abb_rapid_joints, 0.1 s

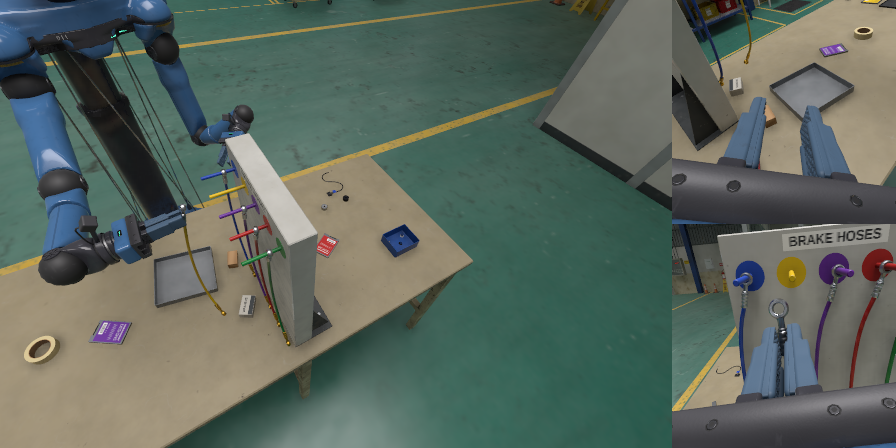R joints 20 67 39 95 -88 100, 783 -235 475, 36 93 9, 93 -36 10, 9. L joints 13 4 128 68 -92 115, 492 99 270, 43 -85 -30, -89 -34 -32, 34. Torso joints 626. Base. Camera 1290 -397 1022, -32 54 -78, 80 60 8
T_ROB_R: MoveAbsJ [20.0,67.1,39.3,94.5,-87.7,100.3], vmax, fine, tool0;
T_ROB_R: g_MoveTo 8.8;
T_ROB_L: MoveAbsJ [13.1,4.3,128.1,67.8,-91.9,114.8], vmax, fine, tool0;
T_ROB_L: g_MoveTo 33.9;
Set_torso [625.8];
Set_base [0.0,0.0,0.0];

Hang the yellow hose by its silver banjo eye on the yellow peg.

T_ROB_R: MoveAbsJ [17.7,63.4,43.5,100.3,-80.8,111.0], vmax, fine, tool0;
T_ROB_R: g_MoveTo 0.0;
Set_base [0.0,-0.1,0.0];
